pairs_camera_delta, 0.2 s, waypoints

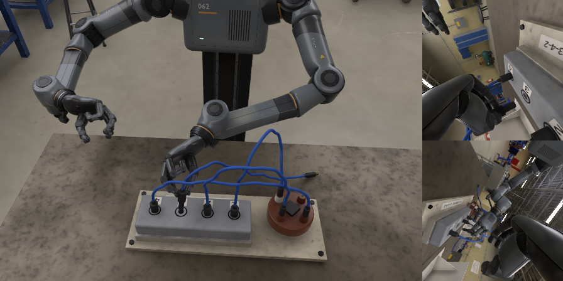R -303 -15 906, 33 77 -54, 94 -29 15, 38, tips 17 20 124, 26 74 125, 6 74 125, -13 40 67. L -74 124 854, 9 91 -39, 99 -7 8, 9, tips 19 -34 122, 24 -58 124, 6 -60 124, -14 -43 56. Base. Camera 856, 0 -71 -71

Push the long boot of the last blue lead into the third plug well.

R: position x=+0 y=-1 z=+0 grip=+1 thumb thumb_x=+0 thumb_y=+0 thumb_z=+0 index index_x=+0 index_y=+1 index_z=+0 middle middle_x=+0 middle_y=+0 middle_z=+0 ring ring_x=+0 ring_y=-1 ring_z=+0 | L: position x=-2 y=+8 z=-4 rotation rx=+0.0 ry=+0.4 rz=+0.3 grip=-9 thumb thumb_x=+3 thumb_y=-34 thumb_z=-17 index index_x=-1 index_y=+18 index_z=-8 middle middle_x=+0 middle_y=+16 middle_z=-9 ring ring_x=+0 ring_y=+0 ring_z=+0 | base forward=+0 left=+0 turn_left=+0.0
